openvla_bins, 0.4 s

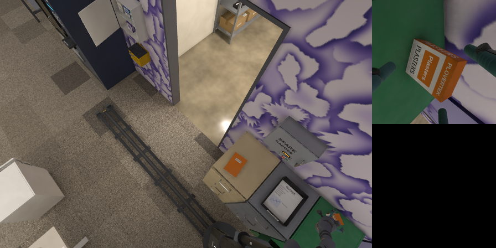R 1142 743 1510, 73 14 66, 18 -98 2, 123. Base. Camera 1760, 1 -38 -92

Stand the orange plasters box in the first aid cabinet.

142 131 141 129 129 128 226 128 128 128
